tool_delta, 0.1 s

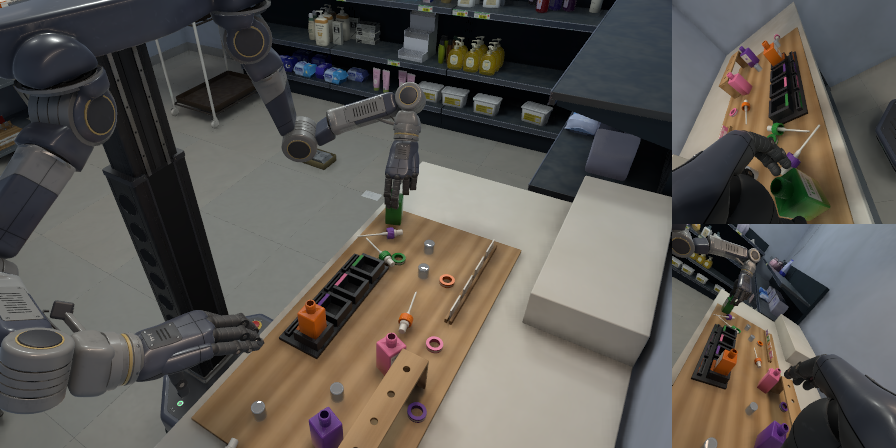R -198 573 418, 28 94 20, 75 -34 56, 96, tips 15 -12 123, 21 106 124, 4 106 125, -13 107 122, -28 104 102. L 111 717 995, 0 100 1, 25 -1 97, 53, tips 15 -13 124, 24 -81 126, 6 -81 125, -10 -40 66, -22 -39 60. Base. Camera 803, -3 63 78, 100 5 0

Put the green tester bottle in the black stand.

R500500500t500500500 L500500509500500500490t500495500i500504500m500504500r500500500l500500499 B500500500
